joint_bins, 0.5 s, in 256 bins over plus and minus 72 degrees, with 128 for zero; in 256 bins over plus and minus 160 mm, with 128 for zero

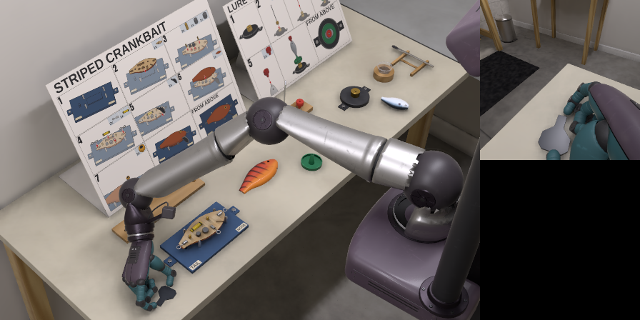R joints -8 90 42 47 1 71 -68, 475 344 0, -57 -8 -82, -15 99 0, 33, tips 16 14 109, 15 79 109, 6 44 74, -10 40 66, -22 39 59. Torso joints 788. Base. Camera -216 1012 1408, 41 -57 -71, -80 -59 1

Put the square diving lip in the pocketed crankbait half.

128 128 128 128 128 128 128 38 128 132 127 129 122 126 128 128 127 128 128 127 129 128 127 128 128 128 128
